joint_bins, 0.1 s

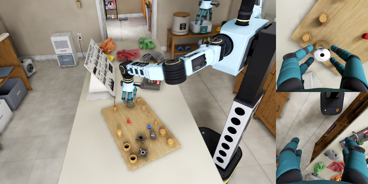R joints -21 133 52 114 -45 92 142, 363 -192 369, 0 0 -100, 0 100 0, 112, tips 19 -66 131, 19 66 131, -19 66 131, -19 -66 131. L joints 85 88 -101 92 89 -74 -60, 400 517 61, 0 0 -100, -43 90 0, 43, tips 19 29 130, 19 -29 131, -19 -30 131, -19 30 131. Torso joints 730. Base. Camera -259 1073 767, 58 -55 -61, -71 -70 -4

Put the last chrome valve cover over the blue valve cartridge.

128 128 128 128 128 128 128 255 128 128 128 128 128 128 128 128 128 128 128 128 128 128 128 128 128 128 128 98 128 128 128 128 128 128 128 128 128 128 128 128 128 128 128 128
